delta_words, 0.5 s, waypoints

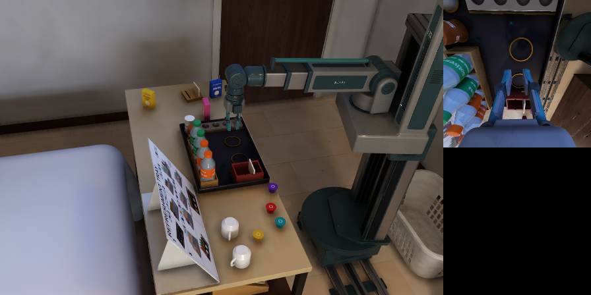R 85 1108 1411, 0 100 -1, 96 0 29, 22. Base. Camera 1225, 2 66 75, 100 -4 0

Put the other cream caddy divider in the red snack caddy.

R left 84 up 4 away 194 ccw 4
